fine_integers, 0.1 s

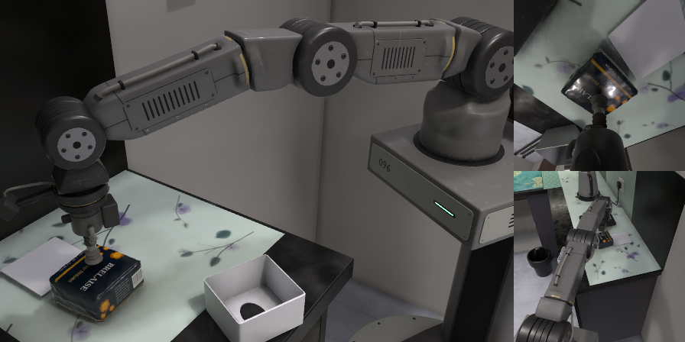R 736 21 66, 0 0 -100, 7 -100 0, 40. Base. Camera 793 670 569, -37 -78 -51, -90 43 0
73641,2069,6627,31360,1163,3,4000,0,0,0

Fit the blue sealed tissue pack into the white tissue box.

73699,1878,5330,31351,1144,29,0,-6,12,-2
